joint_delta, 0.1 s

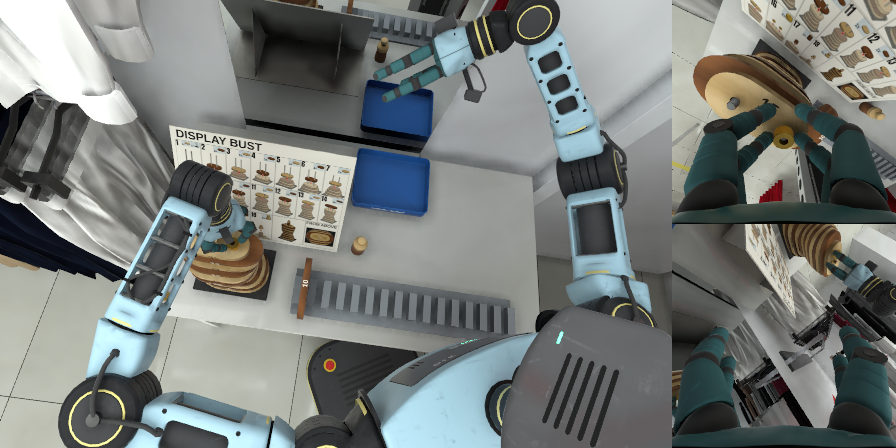R joints 85 33 -47 76 101 -84 -73, 584 -84 475, 23 74 -64, -52 65 56, 112, tips 19 -66 131, 19 66 131, -19 66 131, -19 -66 131. L joints 93 61 -85 103 93 -97 139, 472 281 272, 0 0 -100, 12 -99 0, 18, tips 18 19 130, 19 -16 130, -19 -20 131, -19 20 131. Torso joints 733. Base. Camera 203 226 1006, 28 -20 -94, -35 -93 9

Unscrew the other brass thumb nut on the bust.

Rt500500500i500500500m500500500r500500500 L490489511507498496194514t500505501i500492502m500495500r500505500 B500500500
